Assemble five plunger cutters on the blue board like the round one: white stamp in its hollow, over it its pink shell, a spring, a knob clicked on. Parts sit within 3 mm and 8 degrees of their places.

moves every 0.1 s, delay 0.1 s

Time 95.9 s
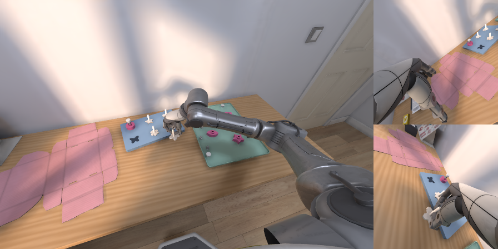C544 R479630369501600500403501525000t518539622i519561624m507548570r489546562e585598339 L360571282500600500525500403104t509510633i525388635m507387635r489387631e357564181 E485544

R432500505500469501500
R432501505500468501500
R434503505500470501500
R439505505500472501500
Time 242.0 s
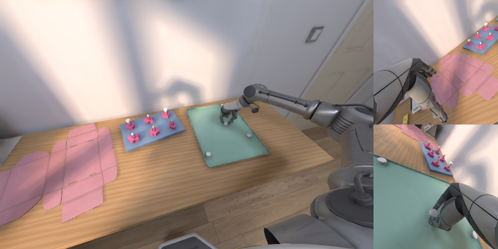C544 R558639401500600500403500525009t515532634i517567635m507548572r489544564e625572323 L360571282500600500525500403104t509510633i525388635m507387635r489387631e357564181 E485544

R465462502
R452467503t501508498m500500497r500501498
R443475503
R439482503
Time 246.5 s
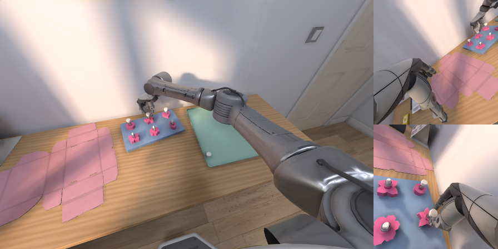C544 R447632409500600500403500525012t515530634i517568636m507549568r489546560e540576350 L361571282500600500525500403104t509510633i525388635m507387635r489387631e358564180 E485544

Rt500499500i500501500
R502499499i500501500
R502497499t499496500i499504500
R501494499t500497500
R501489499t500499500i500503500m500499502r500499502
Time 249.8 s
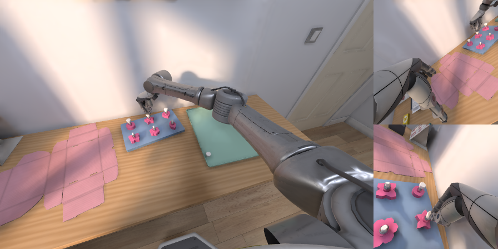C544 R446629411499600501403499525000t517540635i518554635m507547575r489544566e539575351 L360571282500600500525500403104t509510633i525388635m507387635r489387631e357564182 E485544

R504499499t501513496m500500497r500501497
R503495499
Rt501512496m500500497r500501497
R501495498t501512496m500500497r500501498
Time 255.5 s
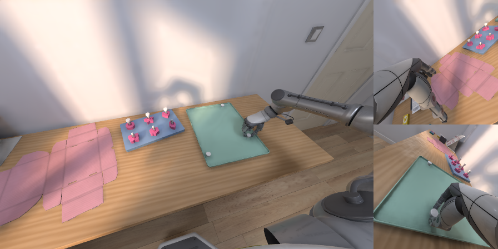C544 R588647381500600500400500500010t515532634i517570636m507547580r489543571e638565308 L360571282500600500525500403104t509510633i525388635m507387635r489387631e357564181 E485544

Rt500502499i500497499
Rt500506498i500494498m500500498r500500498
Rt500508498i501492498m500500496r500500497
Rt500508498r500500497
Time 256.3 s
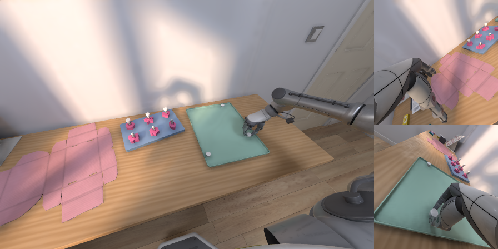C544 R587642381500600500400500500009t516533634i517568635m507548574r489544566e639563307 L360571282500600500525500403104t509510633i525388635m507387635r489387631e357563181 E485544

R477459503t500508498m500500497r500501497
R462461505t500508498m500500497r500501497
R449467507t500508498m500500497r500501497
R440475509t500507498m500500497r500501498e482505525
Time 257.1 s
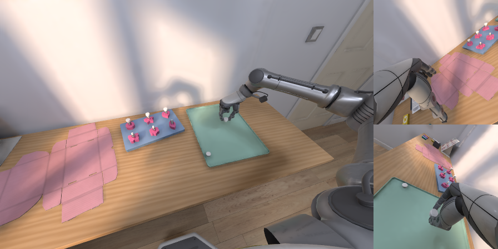C544 R542621388501600499400501500009t516533634i517568635m507549568r489547560e626563324 L360570282500600500525500403104t509510633i525388635m507387635r489387631e357563181 E485544

R434498509t500508498
R434499510501500501500t500508498
R435500510t500508498
R435501510t500508498
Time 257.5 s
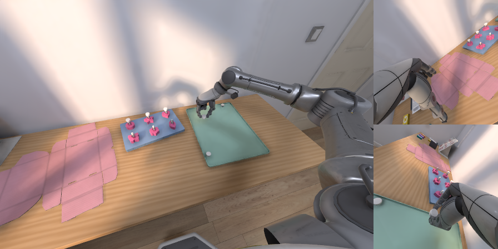C544 R518621392501600499400501500009t516533634i517568635m507549568r488547560e608569338 L360570282500600500525500403104t509510633i525388635m507387635r489387631e357563181 E485544

R436503509t500508498e450507525
R440504508t500508498
R446506508t500508498
R457508506t500508498
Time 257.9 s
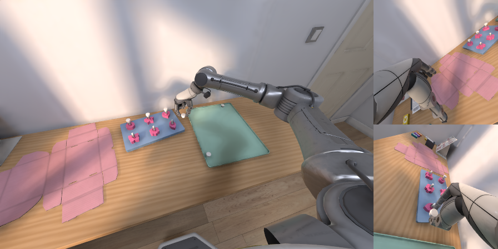C544 R493623396501600499400501499009t516533634i517568635m507549568r488547560e588572347 L360571282500600500525500403104t509510633i525388635m507387635r489387631e357564180 E485544

R468510505t500508498
R481511503t499508498
R492511501t499508498
R498506500t499508498
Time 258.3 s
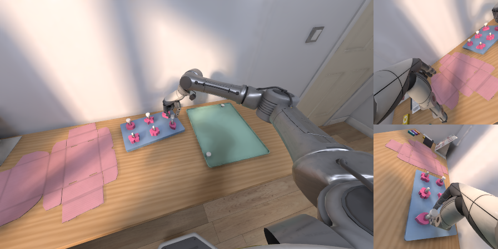C544 R483628397501600500400501499009t516533634i517568635m507549568r488547560e578575349 L361571282500600500525500403104t509510633i525388635m507387635r489387631e357564180 E485544

Rt499508498
Rt499508498
Rt499508498
Rt499508498
Rt499508498
Rt499508498
Rt499508498
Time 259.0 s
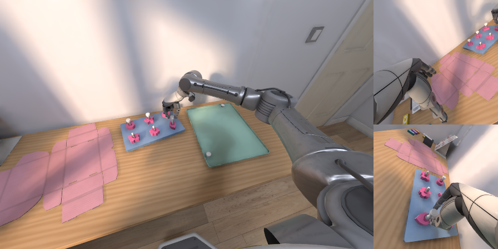C544 R482628398500600500400500500009t516533634i517568635m507549568r488547560e578576349 L360571282500600500525500403104t509510633i525388635m507387635r489387631e357564180 E485544

R502500499t499508498
R503500499t499508498
Rt499508498
Rt499508498
Rt499508498
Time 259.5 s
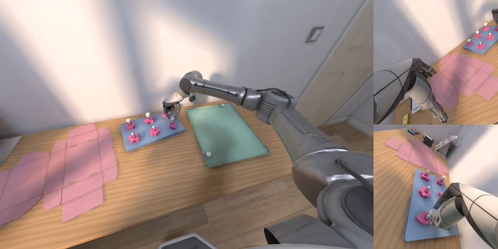C544 R483628398500600500400500500009t516533634i517568635m507549568r488547560e579576349 L360571282500600500525500403104t509510633i525388635m507387635r489387631e357564180 E485544

Rt499508498
R500500500t499508498
R500503500t499508498
R500505500t499508498
R501506499t499508498
R501505499t499508498
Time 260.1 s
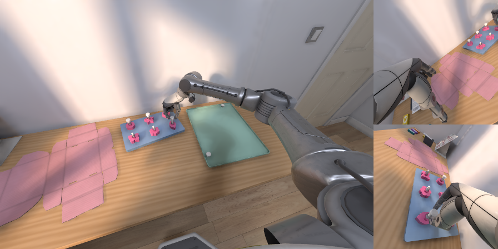C544 R482630398500600500400500500009t516533634i517568635m507549568r488547560e578577349 L360571282500600500525500403104t509510633i525388635m507387635r489387631e357564180 E485544

R501504499t499508498
Rt499508498
Rt499508498
Rt499508498
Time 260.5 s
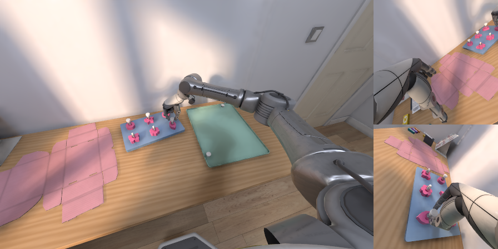C544 R482632398500600500400500500009t516533634i517568635m507549568r488547560e578578348 L360571282500600500525500403104t509510633i525388635m507387635r489387631e357564180 E485544

Rt499508498
Rt499508498
R502500499t499504499i500496499
Rt500501500i500499500
R501501499t500499500i500501500
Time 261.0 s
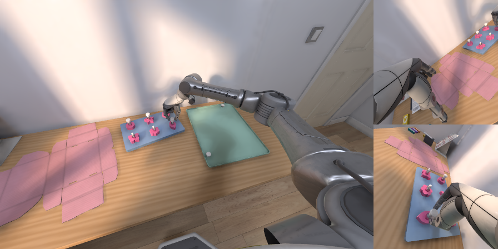C544 R483632398500600500400500500010t516532634i516569636m507549568r488547560e578578348 L360571282500600500525500403104t509510633i525388635m507387635r489387631e357564180 E485544

hold
R501501499t500499500i500501500
R501500500t500499500i500501500
R501498500t499496500i500504500
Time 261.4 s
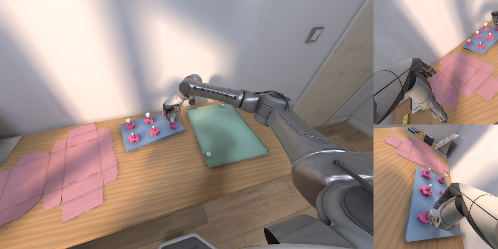C544 R482633398500600500400500500013t515530634i516570636m507549568r488547560e578578348 L360571282500600500525500403104t509510633i525388635m507387635r489387631e357564180 E485544

R501495499
R501492499t500498500m500499504r500498504
R501488500m500498507r500499505
R500488501m499498508r501499506
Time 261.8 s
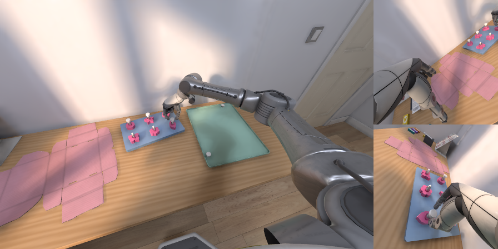C544 R482630398500600500400500500016t515528634i516574636m507547572r488545563e578577349 L360571282500600500525500403104t509510633i525388635m507387635r489387631e357564180 E485544

Rm499500503r501499506
R501498500m500500502r500499505
Rm500500502r500499504
Rr500499502
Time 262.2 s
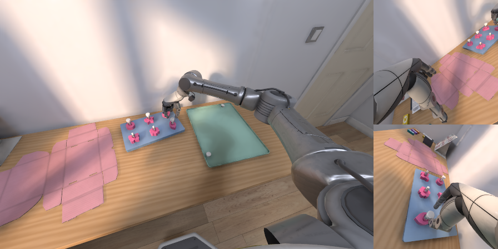C544 R482628398500600500400500500016t515528634i516574636m507546577r489544571e578576349 L360571282500600500525500403104t509510633i525388635m507387635r489387631e357564180 E485544

Rt501504500i500495500m500501504
Rt501505500i500494500
Rt501505500i500494500
Rt501504500i501494500
Rt501504500i501494500
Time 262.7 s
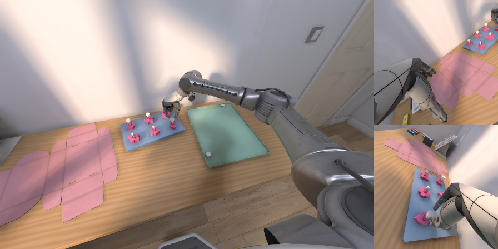C544 R482628398500600500400500500007t516533634i517567636m507547580r489544571e578576349 L360571282500600500525500403104t509510633i525388635m507387635r489387631e357564180 E485544

Rt501504500i501494500
Rt501504500i500494500
Rt500504500i500494500
Rt501504500i501493499
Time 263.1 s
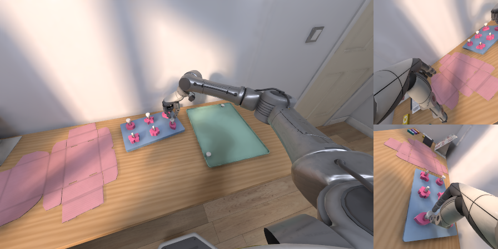C544 R482628398500600500400500500000t516538634i517561636m507547580r489544571e578576349 L360571282500600500525500403104t509510633i525388635m507387635r489387631e357564180 E485544

Rt501504500i501495499
R501500499t500504500
R501503499t501504500
R501507499t501505500
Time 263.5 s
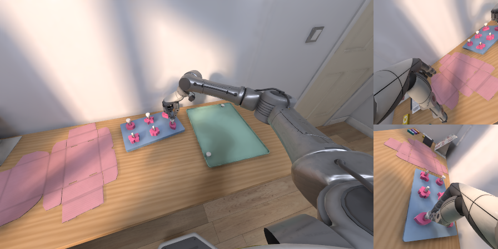C544 R482629398500600500400500500000t517542635i518556636m507547580r489544571e578576349 L360571282500600500525500403104t509510633i525388635m507387635r489387631e357564180 E485544

R502511499t500504499i500495499m500500499
R502515499t501509497i501491497m500500497r500500497
R502518500t501513495i502488495m500500496
R502517500t501514495i502488495r500500497
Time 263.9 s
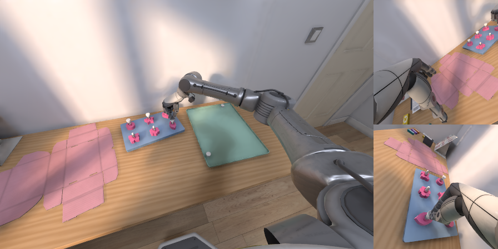C544 R482630399499600501400499500000t517541635i518553635m507548578r489544569e577578350 L360571282500600500525500403104t509510633i525388635m507387635r489387631e357564182 E485544

Rt502515495m500500497r500500497
R503513500t502515495m500500497r500500497
R503506500
R504501500t502516495m500500497r500501497
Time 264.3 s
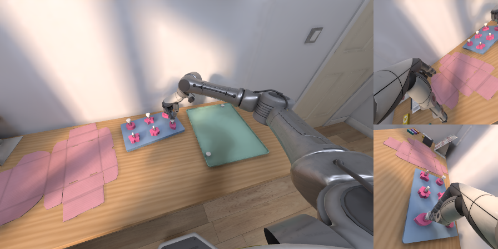C544 R482629399500600500400500500000t517540635i518552635m507548574r489544565e577577350 L360571282500600500525500403104t509510633i525388635m507387635r489387631e357563182 E485544

R503496499t502515495i502490496m500500497
R502495499t502515495m500500497r500501497e501494501
R501495498t502514495i502490496m500500497r500501497
Rt501513496m500500497
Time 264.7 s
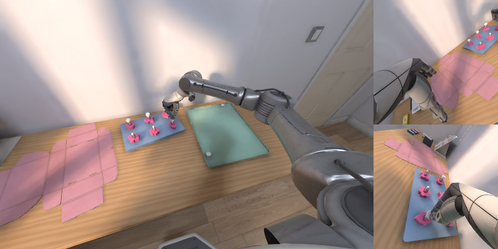C544 R482628398500600500400500500000t517542635i519553635m507548571r489545562e578575349 L360571282500600500525500403104t509510633i525388635m507387635r489387631e357564180 E485544

R501498499t501513496m500501498r500501499
Rt501513496r500501499
R505495496500500501500t501510496i501492497r500501500
R511488489t499498499i499505501m500499505r500499504
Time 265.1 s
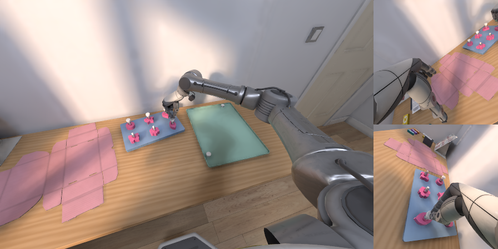C544 R482628398500600500400500500000t517543635i519554635m507548568r489546560e579575349 L360571282500600500525500403104t509510633i525388635m507387635r489387631e357564180 E485544

R520485481500500502500t497485500i497520501m500499506r500499506
R528487472500500503500t497480500i498524500m500498509r500497508
R537491465500500503500m500500507r500498507
R543495458499500503500m500500505r500499505
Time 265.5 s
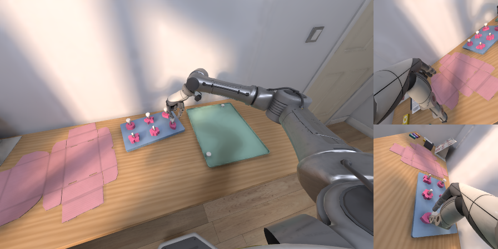C544 R491622389497600501400497500017t515527634i517574636m507546577r489544568e595574344 L360571282500600500525500403104t509510633i525388635m507387635r489387631e357564180 E485544

R546498454499500504500e557496470
R548500453499500504500e556492466
R548503453499499504500e554490462
R548507453498499504500e550489459
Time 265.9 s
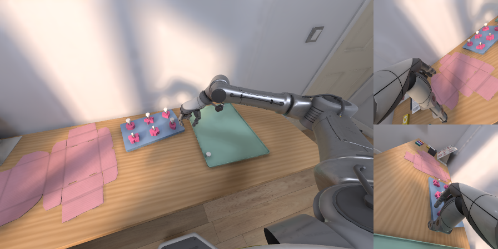C544 R512622368491600501400491500024t514522634i517579635m507547580r489543571e619571329 L360571282500600500525500403104t509510633i525388635m507387635r489387631e357564181 E485544

R544513456498500504500e543490459
R538520462499500503500e536491462
R529526471499500503500
R519529482
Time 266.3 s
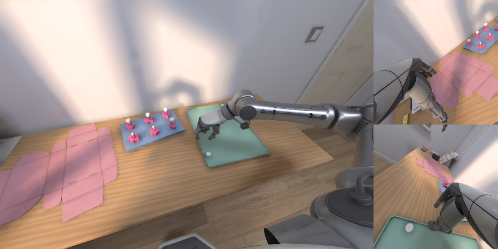C544 R526628354487599501401487500024t514522634i517579635m507547580r489543571e634567314 L360571282500600500525500403104t509510633i525388635m507387635r489387631e357564181 E485544

R510526491499499501500
R504519496
R501511498
hold
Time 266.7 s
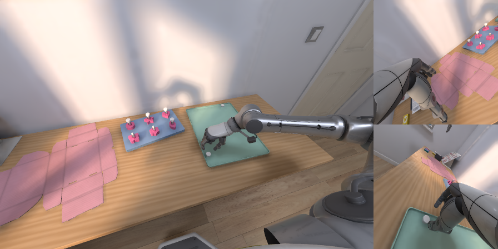C544 R529637350485599500401485499024t514522634i517579635m507547580r489543571e635571311 L360571282500600500525500403104t509510633i525388635m507387635r489387631e357563181 E485544

hold
hold
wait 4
R500500500
hold
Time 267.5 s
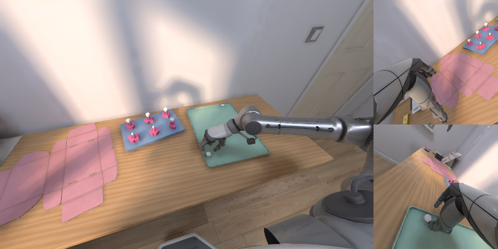C544 R529638351485599500401485499024t514522634i517579635m507547580r489543571e635571311 L360571282500600500525500403104t509510633i525388635m507387635r489387631e357564181 E485544

hold
hold
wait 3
R500506499t501504500i500497500
R500513499t501506500i500495500
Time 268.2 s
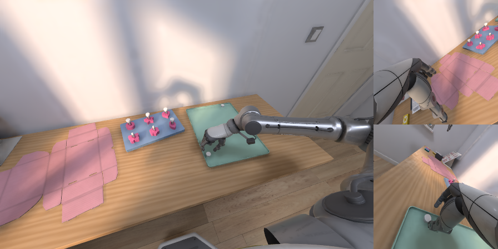C544 R529639351485599500401485499023t514523634i517578635m507547580r489543571e635572311 L360571282500600500525500403104t509510633i525388635m507387635r489387631e357564181 E485544

R500516499
R501514499t501504500i500495500
R501509499t501504500i500495500
R501505499t501504500i500495500
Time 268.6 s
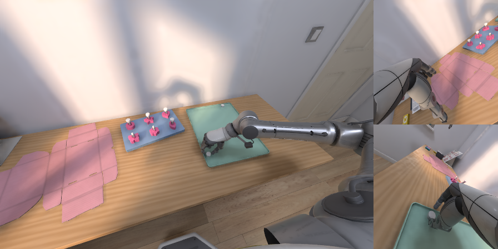C544 R529645350485599499401485499013t515530634i517571636m507547580r489543571e634575311 L360571282500600500525500403104t509510633i525388635m507387635r489387631e357564181 E485544

R500502499t501504500i500495500
Rt501504500i500495500
Ri500494500
Rt500501500i500497499
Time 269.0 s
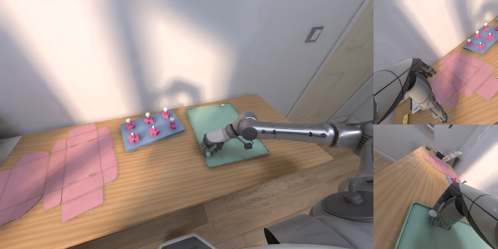C544 R529645350485599500401485499008t516533634i516568636m507547580r489543571e634576311 L360571282500600500525500403104t509510633i525388635m507387635r489387631e357564181 E485544

Rt500505499i501493498m500500499r500500499
Rt501508498i502491497m500500496r500500497
Rt500508497
Rt500509497i501490497m500500497r500500497
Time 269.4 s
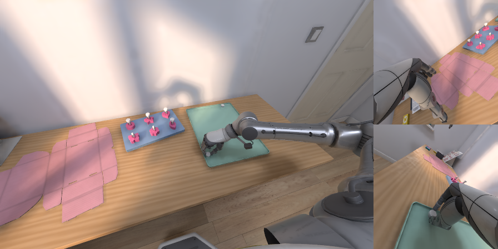C544 R529645350485599500401485499007t516533634i517567636m507547577r489543569e634576311 L360571282500600500525500403104t509510633i525388635m507387635r489387631e357564181 E485544

R501499500t501509498m500500497r500500497
R500488500t500508498m500500497r500500497
R498474501t500507499i501492498m500500497r500500497
R491463504t500504499m500500497r500501497
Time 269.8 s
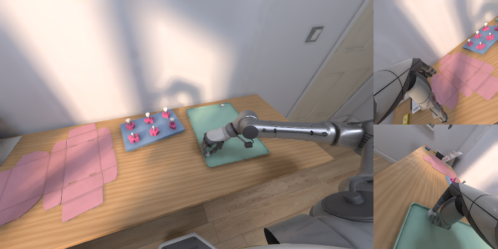C544 R528640351485599500401485499000t517540632i518559633m507547573r489543565e634573312 L360571282500600500525500403104t509510633i525388635m507387635r489387631e357564181 E485544

R482457508t499502500i500498500m500500497
R469459515t499495502i499506502m499500508r500500507
R474475512t499498502i499503502r500499508
R488491505500500501500t500501501i500500501
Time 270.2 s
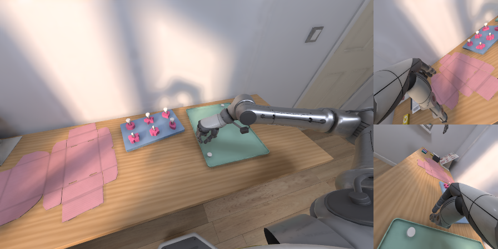C544 R518626356485599499401485499001t516538634i517562635m507547579r489543570e629571319 L360571282500600500525500403104t509510633i525388635m507387635r489387631e357563181 E485544

Rt501505500
Rt501505500i501496500
R501499499500500500500t501504500
Rt501504500i500497500
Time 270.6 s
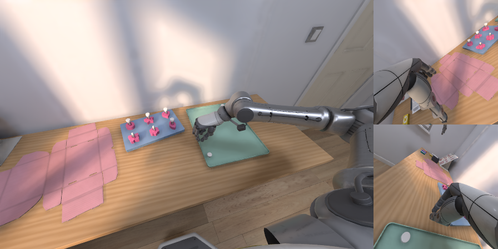C544 R518625356485599500401485499000t517543634i518558636m506547580r489543571e628571320 L360571282500600500525500403104t509510633i525388635m507387635r489387631e357564181 E485544

Rt500501499i500499499
Rt501506498i501494498m500500498r500500498
Rt501509497i502491497m500500496r500500497
Rt501507498i501493498r500500497
Rt500503499i500497499m500500497r500500497
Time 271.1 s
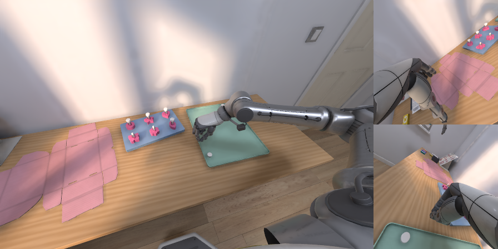C544 R518625356485599500401485499000t518545634i519557635m506547577r489543569e628571320 L360571282500600500525500403104t509510633i525388635m507387635r489387631e357564181 E485544

Rt500503499m500500497r500500497
R504497498500505499500t499500500i499500500m500500498r500500499
R508493496499511498500t498490501i499510501m500500502r500500502
R514492492498517497500t497481500i499519500m500500505r500500505
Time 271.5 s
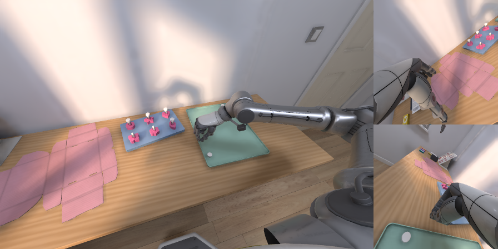C544 R520624355486599500401486507000t517542634i517559636m506547575r489543567e630570318 L360571282500600500525500403104t509510633i525388635m507387635r489387631e357564181 E485544

R520495489497522496500t497480500i499520500m500500505
R522504487497526495500
R520514488498529495500
R514522491499529495500m500500501
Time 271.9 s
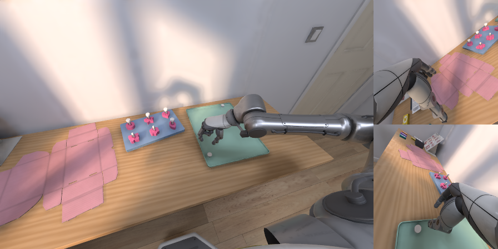C544 R529627350494600500412495546024t514522634i517579636m507547580r489543571e636570309 L360571282500600500525500403104t509510633i525388635m507387635r489387631e357564181 E485544

R508526495499527495500
R504524498500524496500
R502520498500520496500
R501517498500512497500
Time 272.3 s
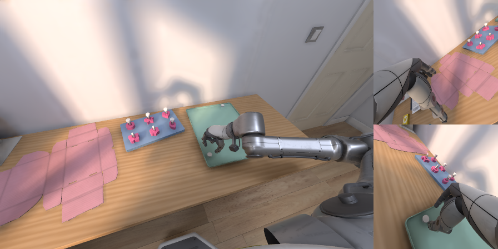C544 R530635350499600500429499570025t514522634i517579636m507547580r489543571e634586306 L360571282500600500525500403104t509510633i525388635m507387635r489387631e357563181 E485544

R500514499
R500509499
R501504499500500500500
hold
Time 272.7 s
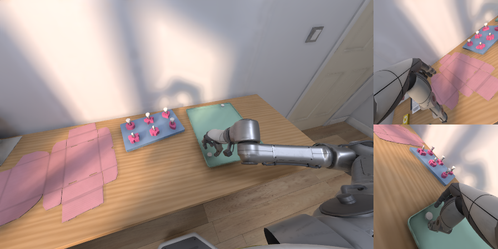C544 R531640349500600500432500573025t514522634i517579636m507547580r489543571e633591305 L360571282500600500525500403104t509510633i525388635m507387635r489387631e357564181 E485544

hold
R500506500t500502500i499499500
R500514500t501506500i500495500
R500516499t501506500
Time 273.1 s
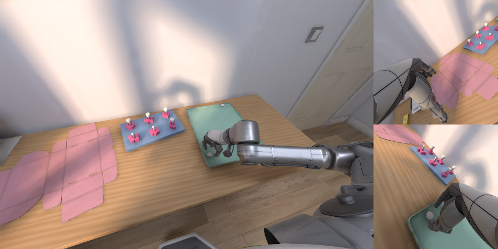C544 R530642350500600500432500573022t514524634i516578636m507547580r489543571e633593304 L360571282500600500525500403104t509510633i525388635m507387635r489387631e357564181 E485544

R501514499t501505500i500494500
R501509499501500500500t501505500i500494500
R501506499t501504500i500494500
Rt501504500i500494500
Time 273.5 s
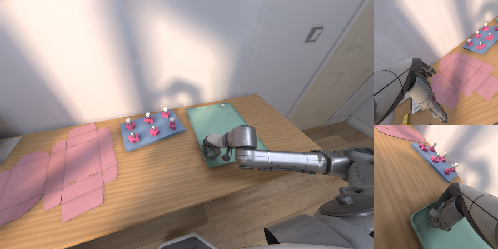C544 R530647349500600500432500573012t515531634i517571636m507547580r489543571e632596303 L360571282500600500525500403104t509510633i525388635m507387635r489387631e357564181 E485544

Rt501504500i500494500
Rt500501499i500497499
Rt501505499i501494498m500500499r500500499
Rt501509497i502491497m500500496r500500497
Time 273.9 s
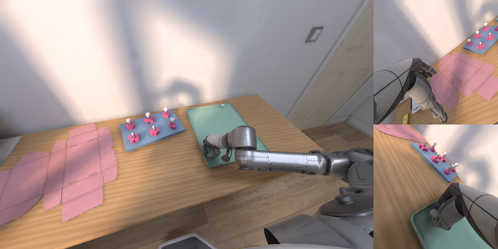C544 R530647350500600500432500573010t515531634i517568636m507547580r489543571e632596303 L360571282500600500525500403104t509510633i525388635m507387635r489387631e357564181 E485544

Rt501510498i501492498
R500497499t501510498i501492498m500500497r500500497
R499487500t501509498m500500497r500500497
R497474501500499500500t501508498m500500497r500500497
